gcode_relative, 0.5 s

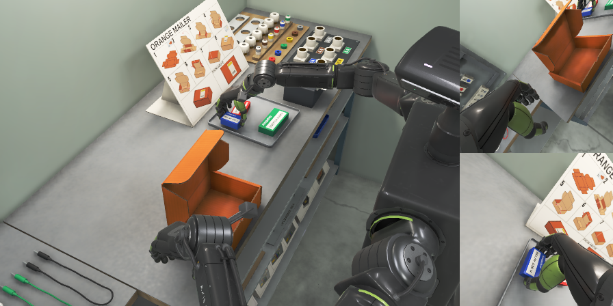R 624 -370 860, 0 0 -100, 100 -6 0, 60, tips 15 9 124, 21 84 125, 4 84 126, -13 83 121, -28 80 109. L 401 258 1016, -1 1 -100, -92 40 2, 52, tips 15 -14 124, 21 -80 125, 4 -81 125, -13 -81 122, -27 -83 109. Base. Camera 74 696 1797, 34 -66 -67, -89 -46 0

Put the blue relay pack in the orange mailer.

T1 G91 G1 X-45.4 Y40.4 Z65.4 A-0.1 B-0.1 C1.1 S45.6
T2 G91 G1 X0.0 Y0.0 Z0.0 A0.0 B0.0 C0.0 S52.0
